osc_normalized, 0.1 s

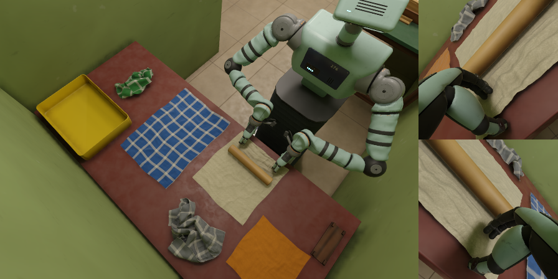R 409 -86 20, -2 0 -100, 100 0 -2, 45, tips 13 10 104, 18 68 106, 3 68 105. L 409 113 19, -3 0 -100, -100 0 3, 45, tips 12 -11 104, 18 -68 105, 3 -68 105. Base. Camera 927 111 1178, -30 -27 -91, -68 73 1

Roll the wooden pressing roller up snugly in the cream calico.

[0.001, -0.001, -0.005, -0.002, -0.009, 0.000, -0.11, 0.000, 0.000, 0.000, 0.000, 0.000, 0.000, 0.000, 0.000, 0.000, 0.008, -0.001, -0.004, -0.002, -0.009, 0.000, -0.11, 0.000, 0.000, 0.000, 0.000, 0.000, 0.000, 0.000, 0.000, 0.000, 0.000, 0.000, 0.000]
